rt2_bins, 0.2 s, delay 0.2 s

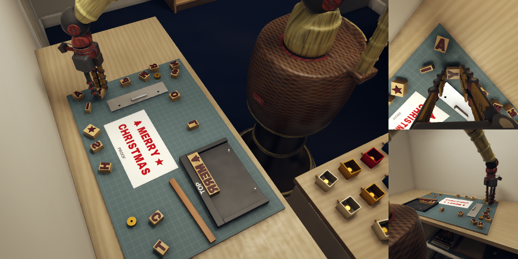R 700 -302 50, 0 0 -100, -71 -70 0, 33. Base. Camera 821 562 887, -31 -51 -80, -86 52 0

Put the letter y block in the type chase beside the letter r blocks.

0 126 136 137 128 128 125 200 128 128 128
